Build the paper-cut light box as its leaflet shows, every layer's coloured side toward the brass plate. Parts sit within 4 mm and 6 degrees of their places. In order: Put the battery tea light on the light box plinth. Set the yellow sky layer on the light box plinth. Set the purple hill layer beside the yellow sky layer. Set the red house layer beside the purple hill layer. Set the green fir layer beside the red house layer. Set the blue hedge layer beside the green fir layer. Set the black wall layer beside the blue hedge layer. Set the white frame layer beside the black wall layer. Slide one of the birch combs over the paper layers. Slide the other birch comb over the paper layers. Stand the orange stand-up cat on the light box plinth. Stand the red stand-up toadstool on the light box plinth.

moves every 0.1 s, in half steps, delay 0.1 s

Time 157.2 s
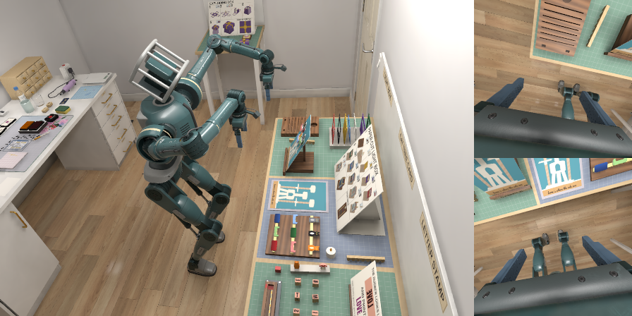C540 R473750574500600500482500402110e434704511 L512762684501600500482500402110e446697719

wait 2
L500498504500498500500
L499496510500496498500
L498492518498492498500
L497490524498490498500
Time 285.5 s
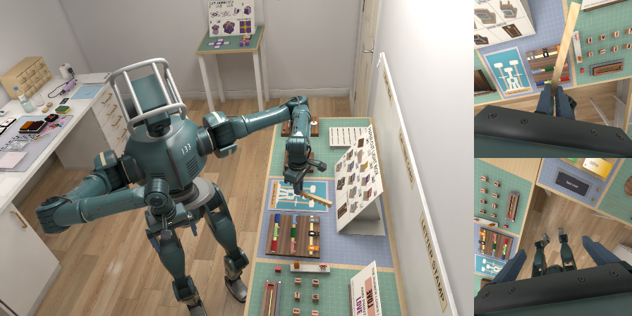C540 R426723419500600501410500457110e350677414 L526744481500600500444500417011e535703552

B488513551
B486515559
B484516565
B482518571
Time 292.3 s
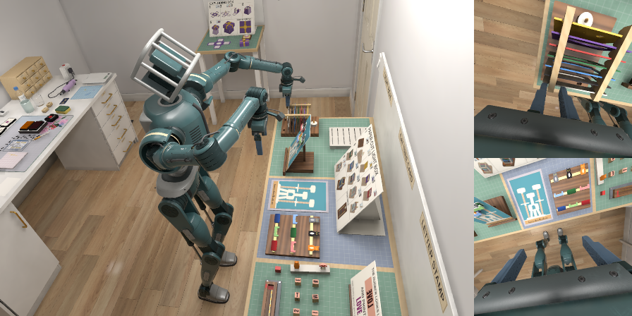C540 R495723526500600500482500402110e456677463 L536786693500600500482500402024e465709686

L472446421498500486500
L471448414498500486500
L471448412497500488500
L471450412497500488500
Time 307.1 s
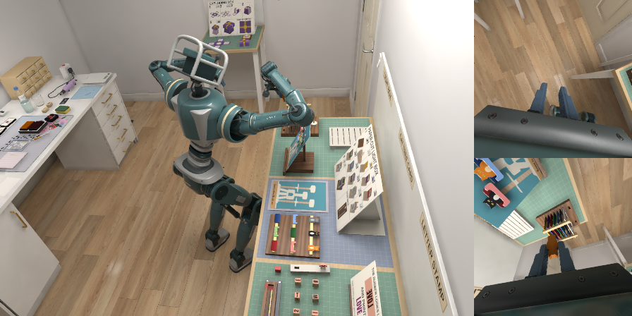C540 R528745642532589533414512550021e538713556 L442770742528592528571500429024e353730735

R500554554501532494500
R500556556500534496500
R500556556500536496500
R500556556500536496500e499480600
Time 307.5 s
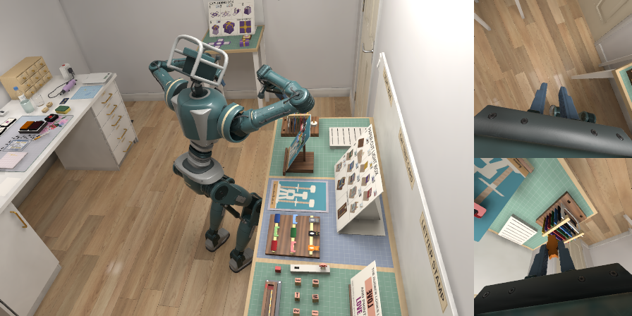C540 R528756654542588523430515570021e542708573 L442770742528592528571500429024e353730735

R500554556501534494500
R500552554501534494500
R498554554500534496500
R498556554500534496500
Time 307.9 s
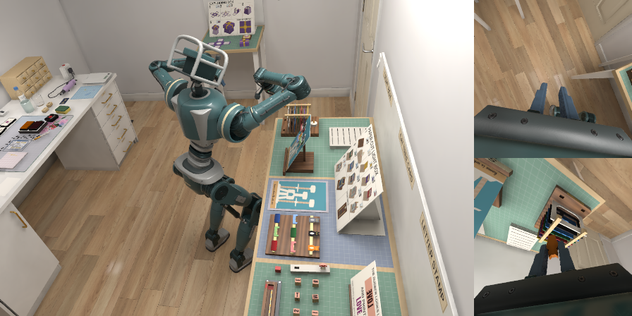C540 R528768666549586511451517585021e541706595 L442770742528592528571500429024e353730735

R498556554498534496500
R498554554498534496500
R498554554498534496500
R496554554498534496500
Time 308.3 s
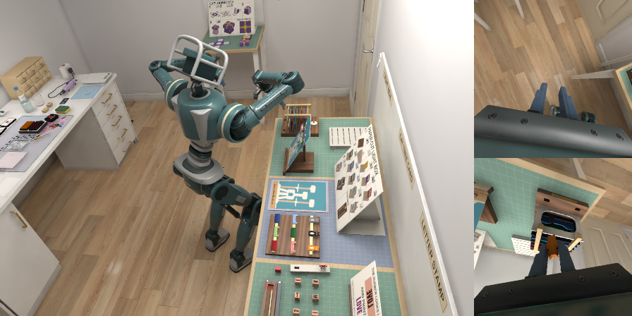C540 R528780678553585496475520595021e537711616 L442770742528592528571500429024e353730735

R496554554498534496500
R496554554498534496500
R496554554498534498500
R496554554498534498500
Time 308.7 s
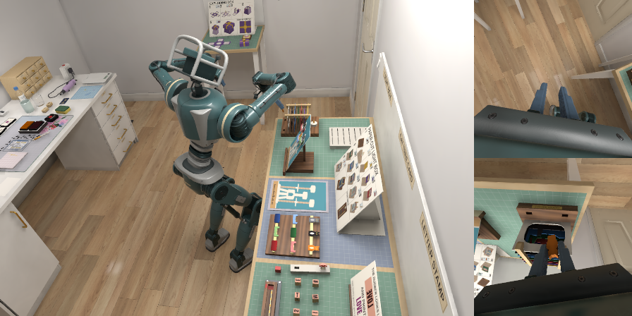C540 R527792690552583480501522597021e529720634 L442770742528592528571500429024e353730735

R499554546498532498500
R505550527500522498500
R512542505500512498500
R512524497
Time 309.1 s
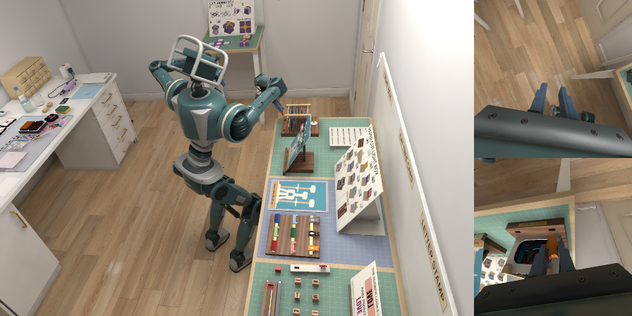C540 R527803697548582469521524595021e520732646 L442770742528592528571500429024e353730735

hold
hold
hold
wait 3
R507516489500500502500
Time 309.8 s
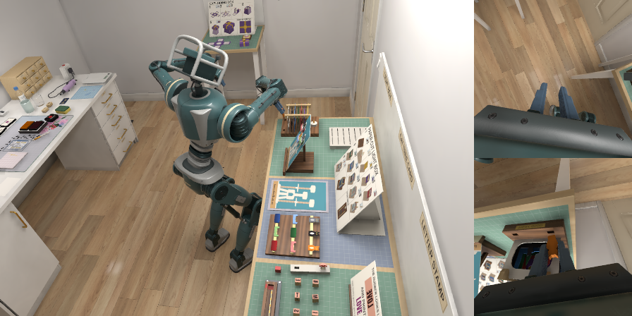C540 R529805697548582468522524595021e520734646 L442770742528592528571500429024e353730735

R514530479500500504500
R514528483
R505516494
R500508500
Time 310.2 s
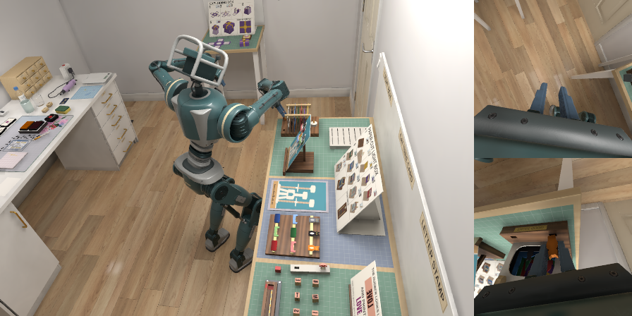C540 R531809694547583468521524595021e522736644 L442770742528592528571500429024e353730735

hold
hold
R500504500
R498502500
R496500502
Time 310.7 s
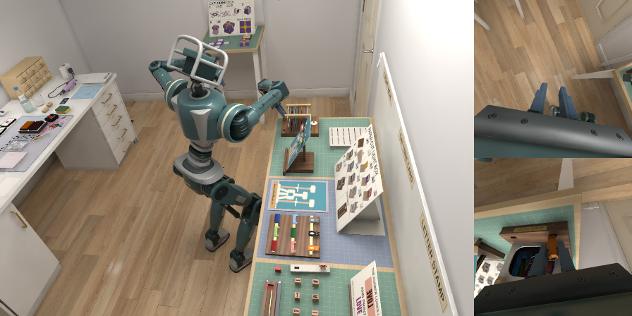C540 R531809694547582468521524595021e522736645 L442770742528592528571500429024e353730735

R491500505
R493502505
R500502504502500502500
R502506500515498508500
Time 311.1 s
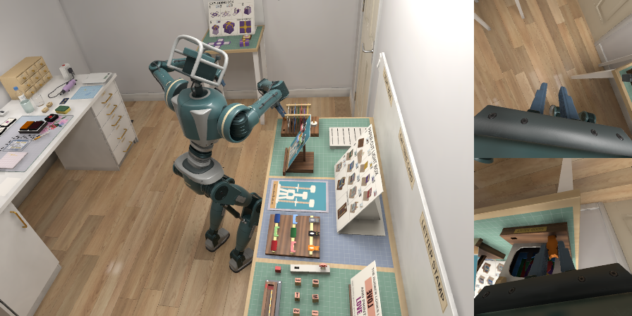C540 R530809695547582468522524595021e522736645 L442770742528592528571500429024e353730735

R505508494529496513500
R505508492535496516500e554478443
R505508492533498516500
R505510492527498513500
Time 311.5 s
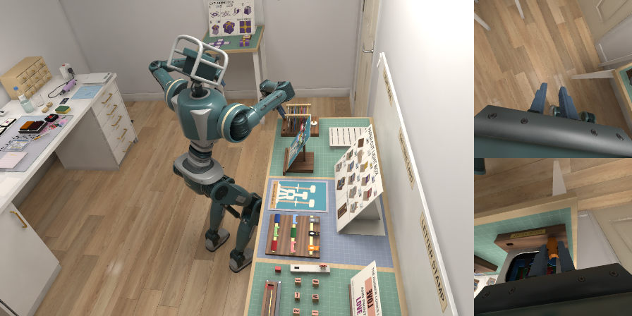C540 R530811694540590484518509598021e530733637 L442770742528592528571500429024e353730735

R503510494523498511500
R502510496511500507500
R502512498
R502510500
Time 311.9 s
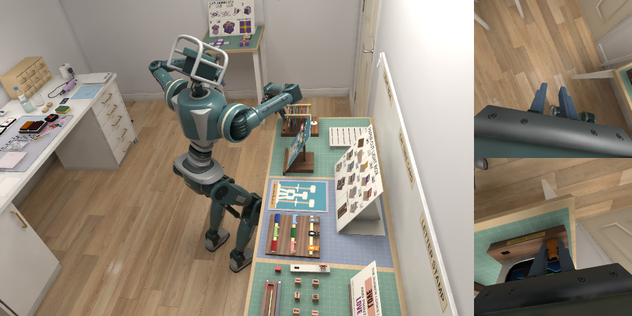C540 R531812693533594500517494598021e537733628 L442770742528592528571500429024e353730735

R500506500498500500500
R500504498498500500500
hold
R500504498498500500510
R500504498498500500509
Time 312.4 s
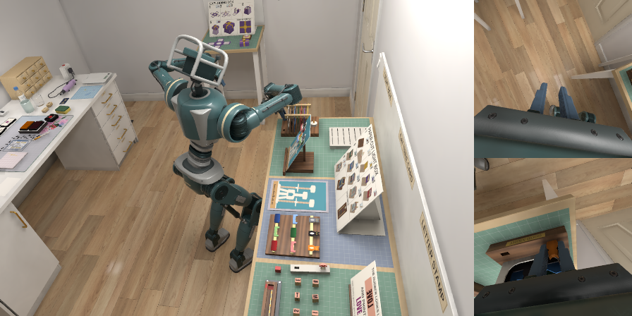C540 R531813693533594499517495598021e536733628 L442770742528592528571500429024e353730735

hold
hold
R498494502
R490470503
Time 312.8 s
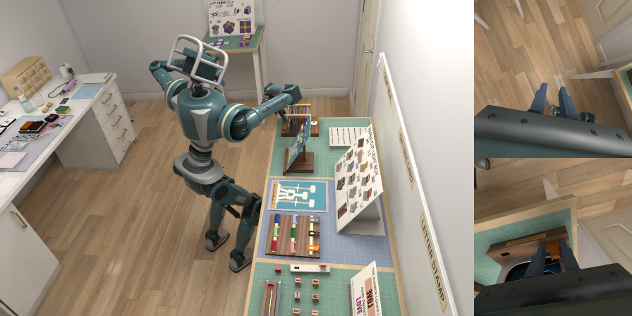C540 R531814693533594498517496598030e536734628 L442770742528592528571500429024e353730735

R480440502500498500500
R479416492500492500500
R486402480500484500520
R498400466500474500500
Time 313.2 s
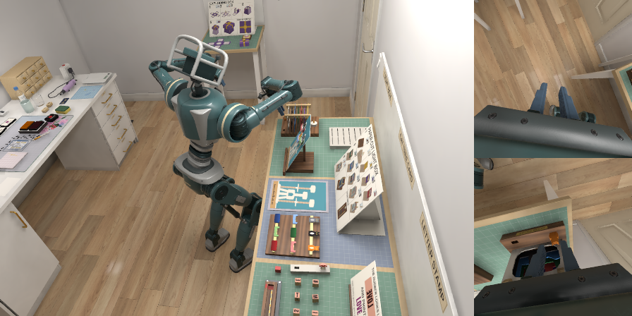C540 R527800692533594500513496599030e536727627 L442770742528592528571500429024e353730735

R507406456498466502500
R511410453498462502500
R511412451498462500500
R511410449498462500500e511458419
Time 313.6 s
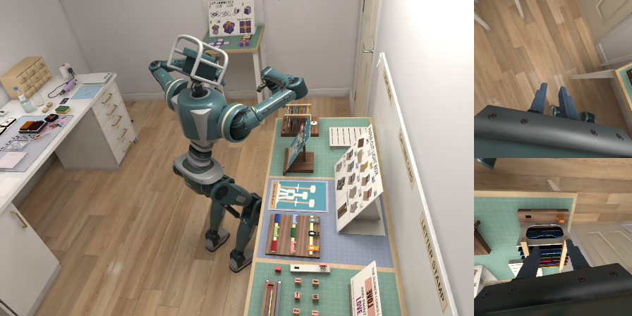C540 R529779683532594508487496599050e541717613 L442770742528592528571500429024e353730735

R511410451498462500500
R511412451500462500500
R512416447500462500500
R512426441498462500500
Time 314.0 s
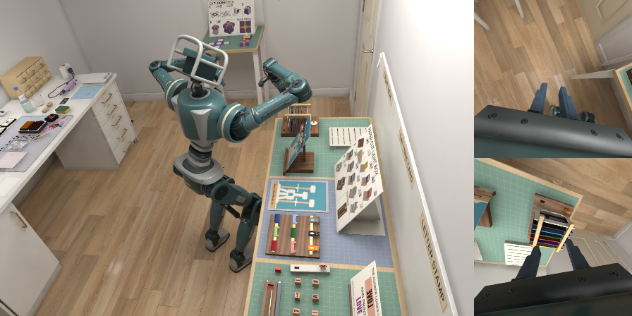C540 R531760672529594517460496591050e543709595 L442770742528592528571500429024e353730735

R513438435498462500500
R516452429498464500500
R517466419498464500500
R518480411498462500500
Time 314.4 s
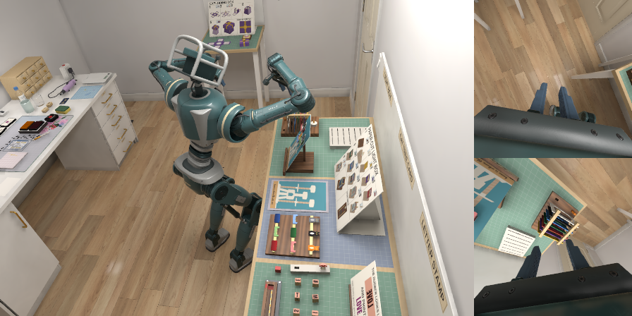C540 R534748657524594524436497577050e543710577 L442770742528592528571500429024e353730735

R520490406500462500500
R520498404500462500500
R520502404498464500500
R515502419498468500500
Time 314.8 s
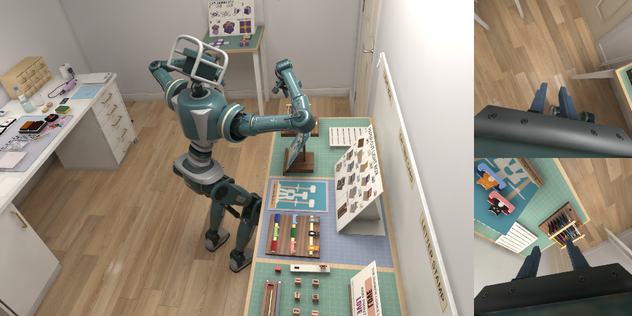C540 R538746637517594530417497556050e540720554 L442770742528592528571500429024e353730735

R512500441498476500500
R507500469500488498500
R503500490500496500500
R500500500
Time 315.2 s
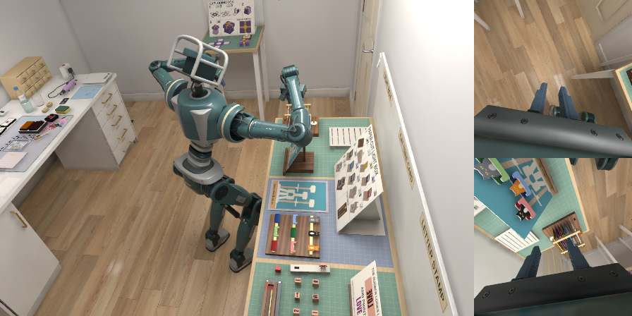C540 R540746626513594532410498544050e535728542 L442770742528592528571500429024e353730735

hold
B500500499
B499499492
B497498478
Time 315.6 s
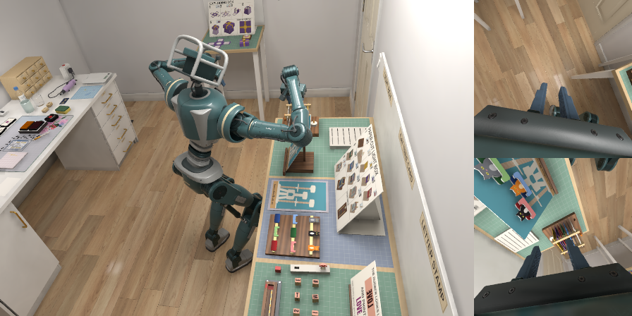C540 R540746626512594531410497544050e535728542 L442770742528592528571500429024e353730735

B495496463
B494495450
B492494439
B491493432
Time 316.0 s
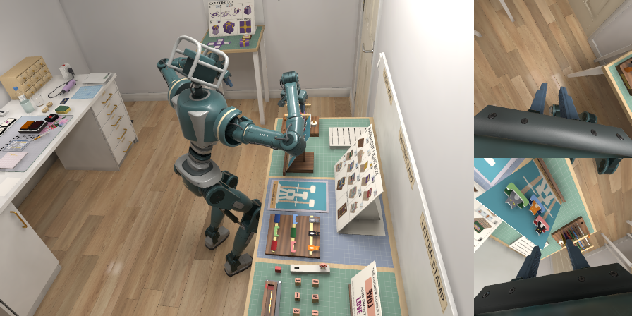C540 R540746609516594530416497554050e526728529 L457770736531592524561500421024e364730739

B491492428
B491493429
B492494432
B493494440
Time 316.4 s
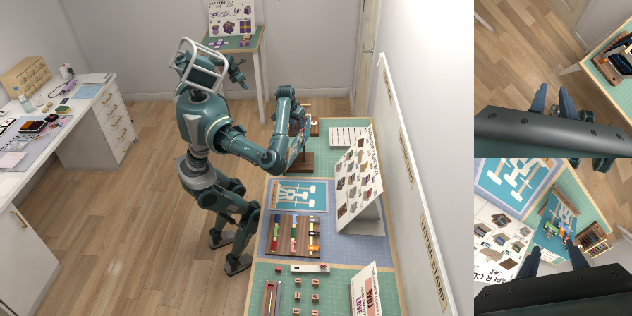C540 R534746579522594526429497571050e504728505 L480770721536592517543500410024e390730743

B494495451
B495496464
B497498478
B500499490
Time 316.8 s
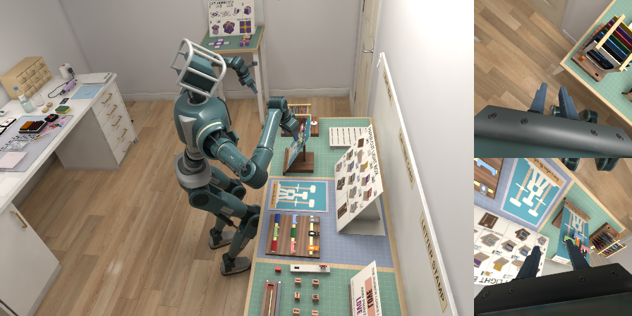C540 R527746561525594523440497580050e486728490 L493770709538592512531500405024e409730743

B505497488
B510493475
B516488459
B520484446
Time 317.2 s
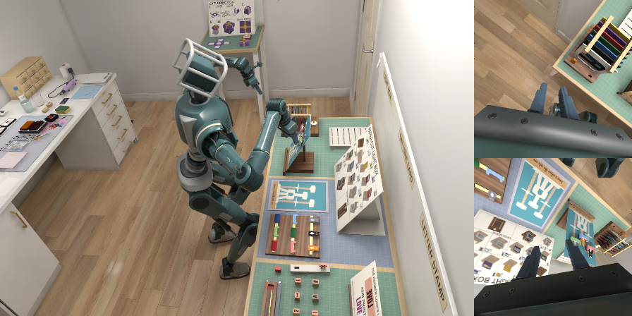C540 R527746555527594521444498583050e482728486 L501770704539592510525500403024e418730743

B523481436
B525480429
B526480428
B526480430
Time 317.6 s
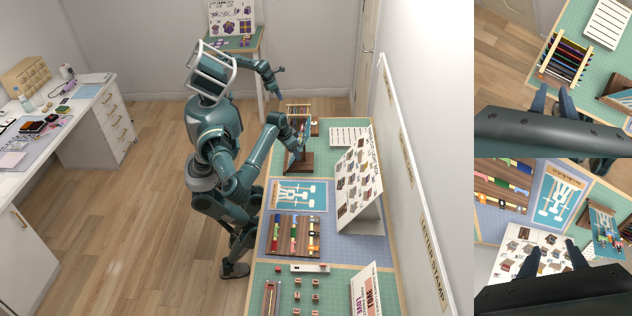C540 R527746529530594515461497592050e470728472 L531770680540592502506500400024e454730736

B524481435
B520484444
B515488456
B510492471
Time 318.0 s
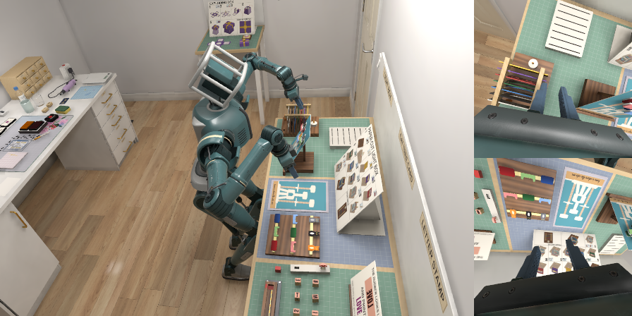C540 R522746505532594510479497598050e454728459 L553770654539592495488500401024e490730722

B505497487
hold
hold
hold
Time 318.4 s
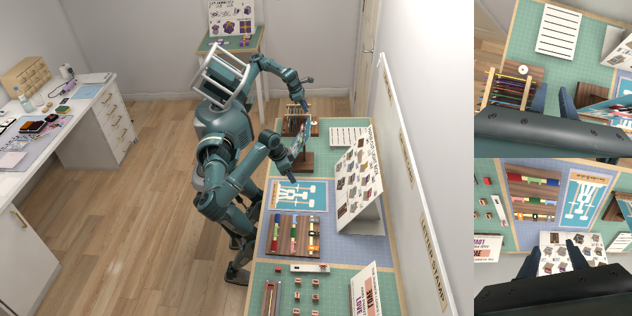C540 R521746501533594508483497598050e449728456 L557770648539592494484500401024e500730716

hold
hold
hold
R506516481500488500500
R514534459500476500500
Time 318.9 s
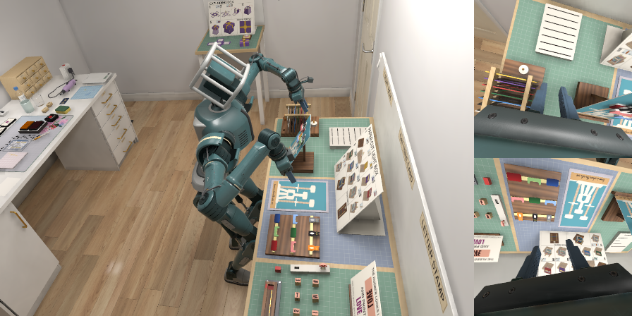C540 R521746501533594508483497598050e450728457 L557770648539592494484500401024e499730717

R518548444500468500500
R521552440498464500500
R521554438498462500500
R521554436498462498500
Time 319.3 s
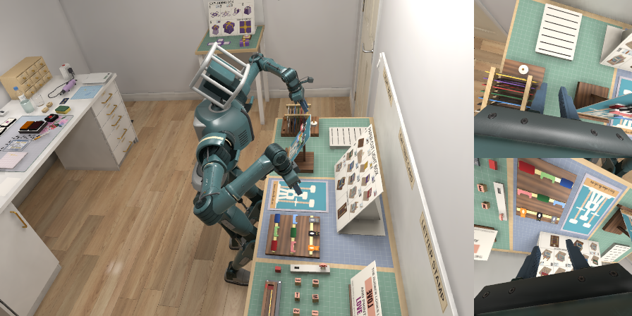C540 R524755491530594515462497592050e445733456 L557770648539592494484500401024e499730717

R521554436498462498500
R521554438498462500500
R521554438498462500500
R521554436498462498500
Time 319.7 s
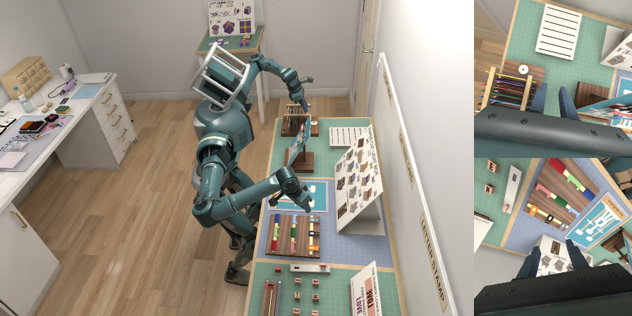C540 R529766477525594523437498578050e444736456 L557770648539592494484500401024e499730717

R521554436498462498500
R519554436498462500500
R519552438498462500500
R521552438498462498500
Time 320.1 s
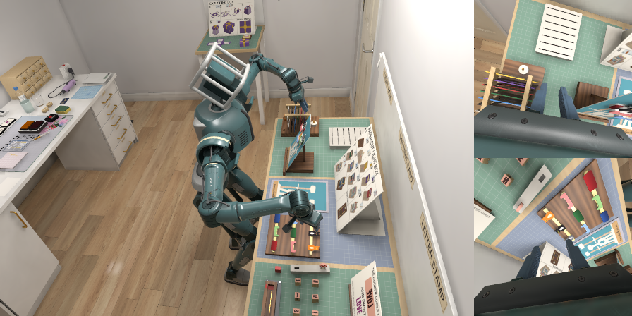C540 R533778464519594529418499557050e449736456 L557770648539592494484500401024e499730717

R521552438498462498500e556496506
R519554436498462500500e565496509
R519550436498462498500
R519552440500464500500
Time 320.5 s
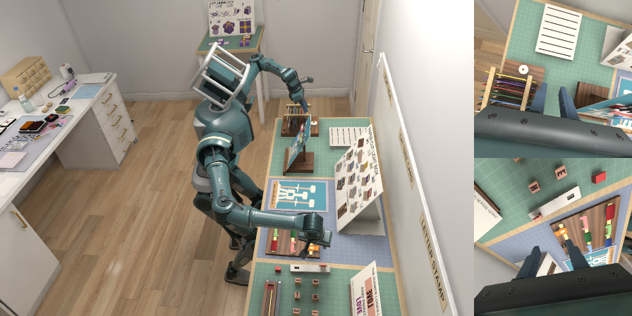C540 R537789450510594533405499532050e461735457 L557770648539592494484500401024e499730717

R515550457500472500500
R510546479498482498500
R503528492
R500510496498498500500
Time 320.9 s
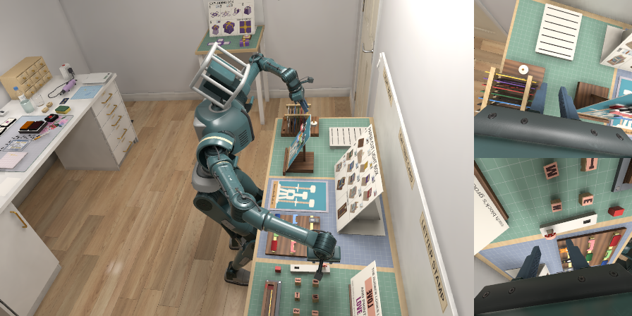C540 R541800441504594535401500512050e475739461 L557770648539592494484500401024e499730717

hold
hold
hold
hold
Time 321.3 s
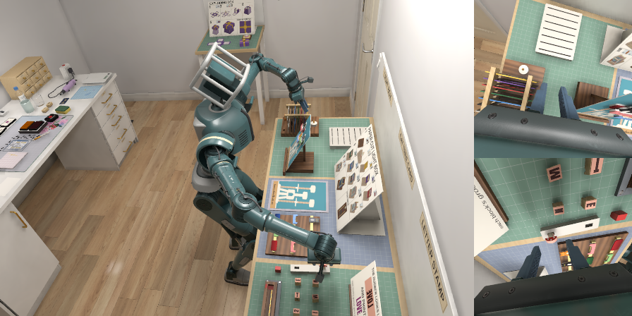C540 R541801440504594534401500511050e476739461 L557770648539592494484500401024e499730717

hold
R505518509
R508536517
R508544519
R506542517
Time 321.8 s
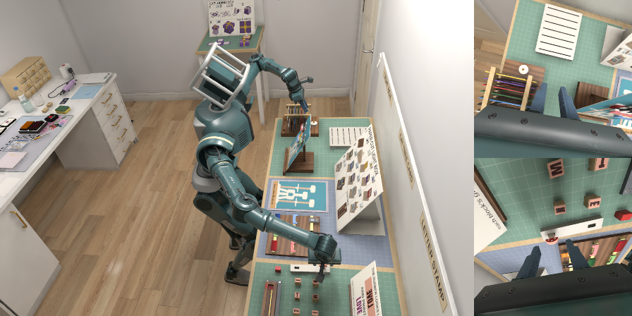C540 R542805442504594534401500511050e476740461 L557770648539592494484500401024e499730717

R502536514
R501526510
R501514506
hold
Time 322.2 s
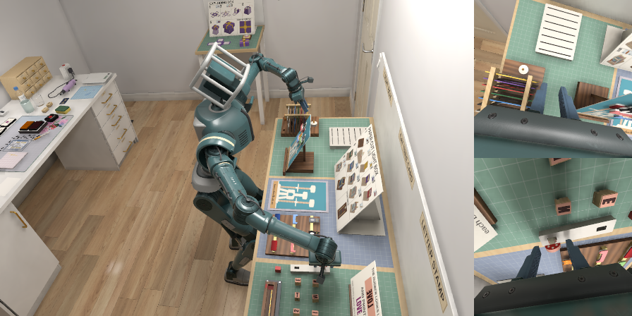C540 R542813445504594534401500511050e476743461 L557770648539592494484500401024e499730717

R500500500
R498500498500500500460
R500500500500500500460
R500500500500500500460
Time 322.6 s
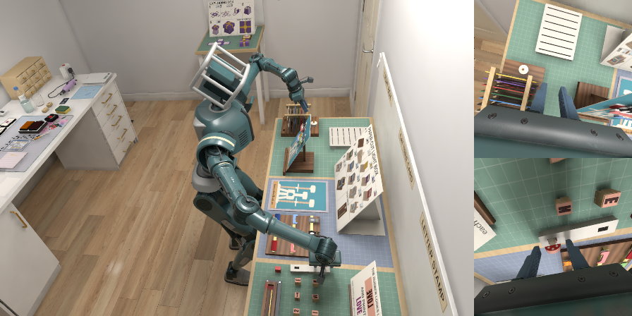C540 R543813445504594534401500511045e476743461 L557770648539592494484500401024e499730717

R500500500500500500460
hold
hold
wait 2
R500484500
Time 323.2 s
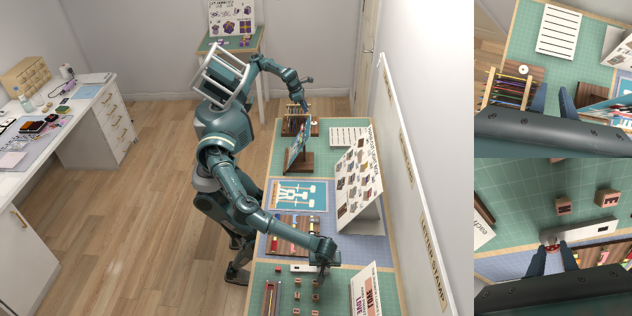C540 R543813446504594534401500511028e476743461 L557770648539592494484500401024e499730717

R500466502500502500500
R498456516500508500500
R496454534502516500500
R494454554504524500500
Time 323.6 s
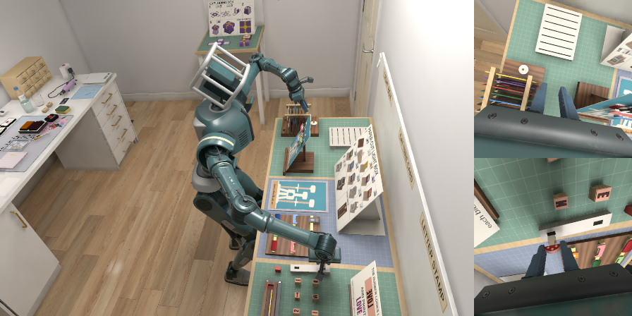C540 R542807447505594534401500514028e474741460 L557770648539592494484500401024e499730717

R493454568506532503500
R492456576506536503500
R492456578506536503500
R490456579506536503500
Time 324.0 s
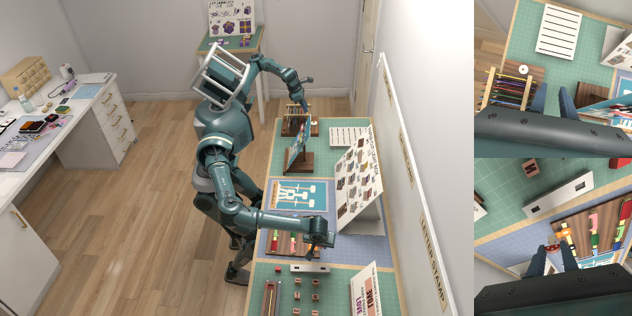C540 R541798460511593534406498535028e462738457 L557770648539592494484500401024e499730717

R492454578506536503500
R492454578508536501500
R492454578508536501500
R492456578506536501500
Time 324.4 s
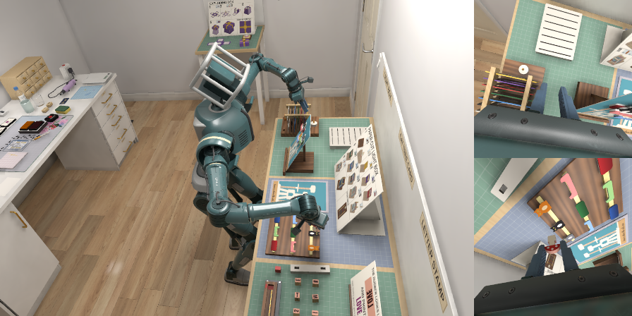C540 R539788477519592534419495558028e454737456 L557770648539592494484500401024e499730717

R492454576506536501500
R492454576508536501500e490486503
R492454576508538501500
R492456576506536499500
